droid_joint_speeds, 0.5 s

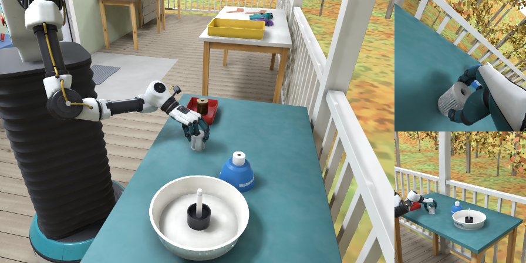R joints -10 27 94 -29 -63 80, 385 -510 47, 17 -29 -94, 46 -82 34, 50, tips 15 13 125, 24 78 126, 7 77 126, -10 40 66, -21 39 60. Torso joints 413. Base. Camera -128 -1269 642, 47 71 -53, 84 -55 2

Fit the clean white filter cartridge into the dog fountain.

[-0.02, 0.09, 0.17, 0.12, -0.12, -0.08, 0.67, 0.001, 0.034, -0.007, -0.002, -0.019, -0.002, 0.000, -0.018, -0.004, 0.000, 0.000, -0.009, 0.001, 0.002, -0.011, 0.000, 0.000, 0.000, 0.000]
